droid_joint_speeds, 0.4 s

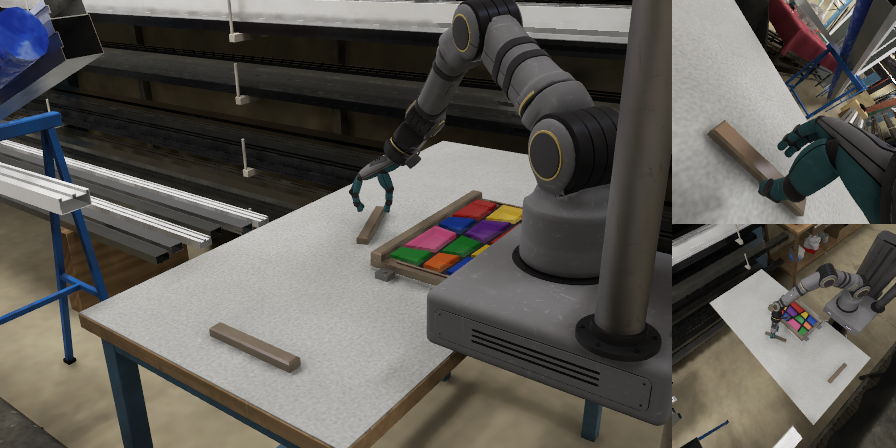R joints 29 53 -5 82 -118 -39 78, 548 -207 49, -1 0 -100, 92 38 -1, 43, tips 13 12 105, 18 67 106, 3 67 105. Torso joints 582. Base. Camera -242 851 575, 59 -70 -39, -77 -63 -4

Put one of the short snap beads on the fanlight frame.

[-0.01, 0.04, 0.00, -0.04, 0.01, 0.00, 0.00, 0.47, 0.000, 0.000, 0.000, 0.000, 0.000, 0.000, 0.000, 0.000, 0.000, 0.000, 0.000, 0.000, 0.000]
